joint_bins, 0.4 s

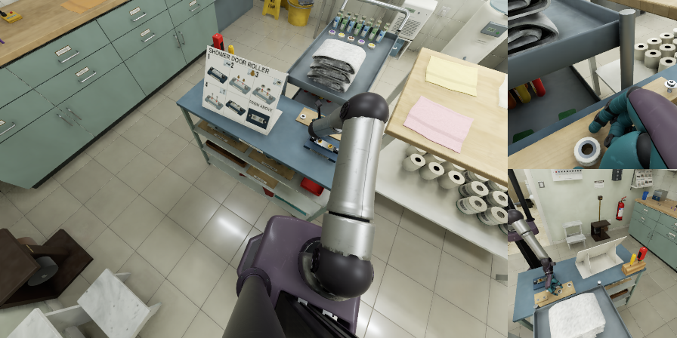R joints -10 72 6 76 49 -31 24, 758 119 806, 57 40 -72, 57 -82 0, 27, tips 15 18 124, 15 76 126, 6 44 74, -10 40 66, -21 39 59. Torso joints 716. Base. Camera 1 179 1580, 40 17 -90, 39 -92 0

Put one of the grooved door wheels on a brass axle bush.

128 129 128 127 128 128 128 56 128 131 128 128 123 128 128 128 128 128 128 128 128 128 128 128 128 128 128
